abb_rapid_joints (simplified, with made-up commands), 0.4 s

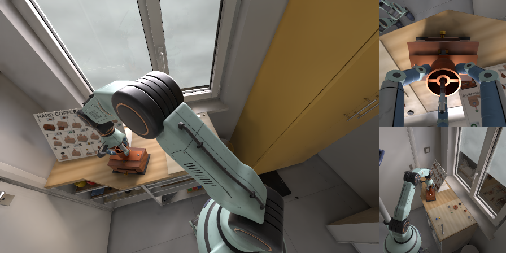R joints -32 41 79 -2 57 6, 493 317 160, -2 0 -100, 89 46 -2, 52, tips 0 -33 146, 30 17 146, -29 17 146. Torso joints 315. Base. Camera 37 173 733, 57 -31 -76, -48 -88 0
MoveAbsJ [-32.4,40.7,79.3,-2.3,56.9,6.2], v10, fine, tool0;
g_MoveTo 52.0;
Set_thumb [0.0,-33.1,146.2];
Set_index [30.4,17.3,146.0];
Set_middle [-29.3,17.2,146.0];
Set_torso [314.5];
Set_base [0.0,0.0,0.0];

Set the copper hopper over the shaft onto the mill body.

MoveAbsJ [-32.3,40.7,79.3,-2.3,56.9,6.2], v10, fine, tool0;
g_MoveTo 102.6;
Set_thumb [0.0,-65.5,150.5];
Set_index [58.4,33.6,150.1];
Set_middle [-58.5,34.2,150.2];
